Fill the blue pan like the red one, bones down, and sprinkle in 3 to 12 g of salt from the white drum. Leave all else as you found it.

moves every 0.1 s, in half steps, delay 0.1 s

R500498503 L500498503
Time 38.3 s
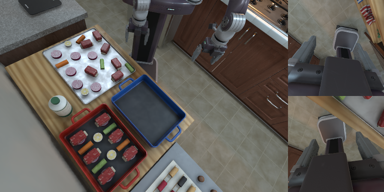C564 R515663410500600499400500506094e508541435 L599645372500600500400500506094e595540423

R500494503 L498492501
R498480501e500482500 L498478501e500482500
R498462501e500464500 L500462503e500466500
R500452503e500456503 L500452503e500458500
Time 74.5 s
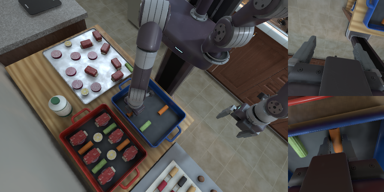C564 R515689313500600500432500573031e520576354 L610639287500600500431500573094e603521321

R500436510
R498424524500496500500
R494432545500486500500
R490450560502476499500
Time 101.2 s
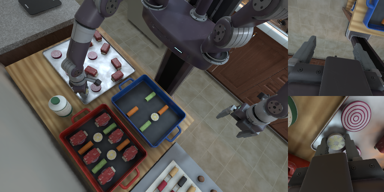C564 R450690337501600500495500600042e480580372 L610639287500600500431500573094e603521321

R514424499
R538424497e524424495 Le500498500
R562438493500498500500
R586458487500494500500
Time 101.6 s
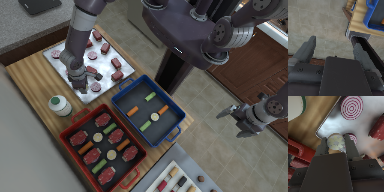C564 R454676336500600500495500600042e483566372 L610639287500600500431500573094e603521321

R599480485502492499500
R606492484502492499500
R606496484499492498500
R606498484499492498500
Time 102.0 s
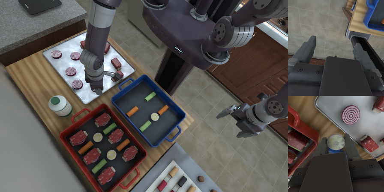C564 R475670333499600500490500599042e495556368 L610639287500600500431500573094e603521321

R605498486500492500500
R606500484500492500500
R605500483499492498500
R606504484500492497500
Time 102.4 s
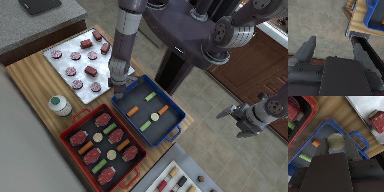C564 R498670330499600500484500599042e509553364 L610639287500600500431500573094e603521321

R603512484500492497500
R592532485499494498500
R576550490499496498500
R548564496
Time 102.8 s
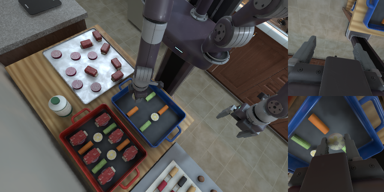C564 R520674326499600501479499598042e523556360 L610639287500600500431500573094e603521321

R522570499
R507556500
R501534502
R500518503
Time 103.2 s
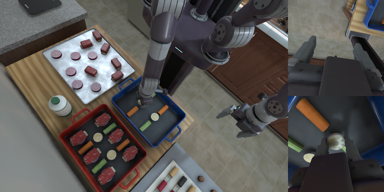C564 R527687325500600501478499597042e528568356 L610639287500600500431500573094e603521321

R501510504
hold
hold
hold
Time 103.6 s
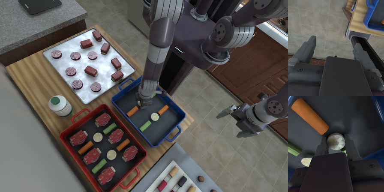C564 R527690326500600500478500597042e528570355 L610639287500600500431500573094e603521321

R498500501500500500510
R500500503500500500509
R500498503
hold
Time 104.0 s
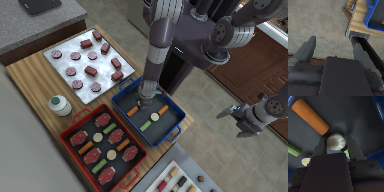C564 R527691325500600500478500597051e528570355 L610639287500600500431500573094e603521321

R500490503
R500478503
R498456504
R492432506
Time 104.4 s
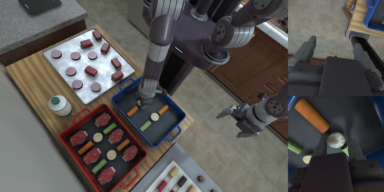C564 R527687326500600500478500597051e527568356 L610639287500600500431500573094e603521321

R474422509500502500500
R447432520500508500500
R425452530500516500500
R407472536500522500500
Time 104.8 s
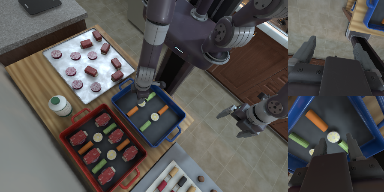C564 R519672328500600499482501598051e523555361 L610639287500600500431500573094e603521321

R398486538501526502526
R397496536501526502500
R396500539501528502500
R396500539500528500500
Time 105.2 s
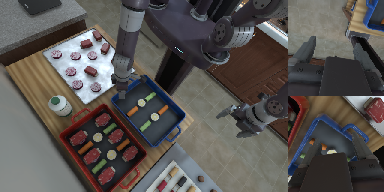C564 R496670335500600500501500600077e509551366 L610639287500600500431500573094e603521321

R396502539500528500500
R396506539501528502500
R404518536501524502500
R417536530501520502500
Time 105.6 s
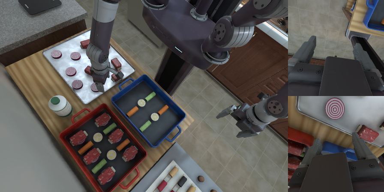C564 R473671342501600500522500598077e494553372 L610639287500600500431500573094e603521321

R441542522500514503500
R470538513
R492526506
hold
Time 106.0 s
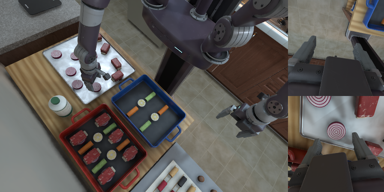C564 R463680346501600500529500596077e485562374 L610639287500600500431500573094e603521321

R500500503
hold
hold
R498510504
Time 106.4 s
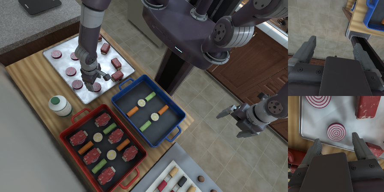C564 R463680346500600500529500596077e485563374 L610639287500600500431500573094e603521321

R498524504
R500536503
R500542503
R500536503
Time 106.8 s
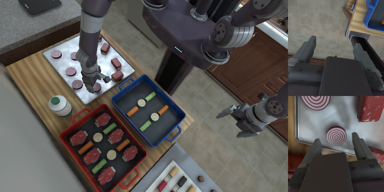C564 R463686346500600500529500596077e484567373 L610639287500600500431500573094e603521321

R501522504
R502508503
hold
hold
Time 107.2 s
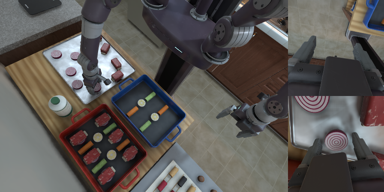C564 R463691346500600500529500596077e483572372 L610639287500600500431500573094e603521321

R500498503500500500473
hold
hold
hold
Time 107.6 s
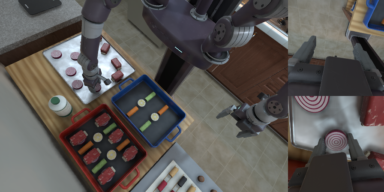C564 R463691346500600500529500596054e483572372 L610639287500600500431500573094e603521321

hold
hold
R501486502
R500470500
R502444499
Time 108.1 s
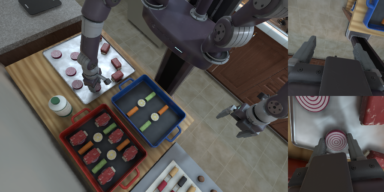C564 R463689346500600500529500596053e483571372 L610639287500600500431500573094e603521321

R509426496
R527426482
R546436465
R564456449499500498500
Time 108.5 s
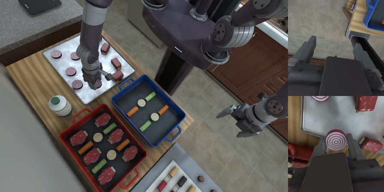C564 R467674343500600500530500596053e487560373 L610639287500600500431500573094e603521321

R576478442497500500500
R582490435
R582496435497500500500
R582498435494500499500
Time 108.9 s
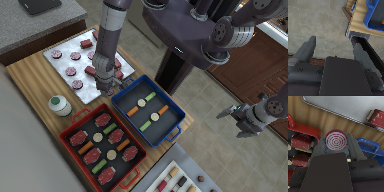C564 R484670330499600499530501596053e499555367 L610639286500600500431500573094e603521321

R582498435
R584500436496500498500
R583500434494500499500
R583500434494500499500
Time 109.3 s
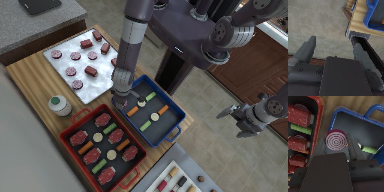C564 R502670316500600496530504595053e511558361 L610639287500600500431500573094e603521321

R583500434496500498500
R583498434496500498500
R582500435494500499500
R583504434494500499500
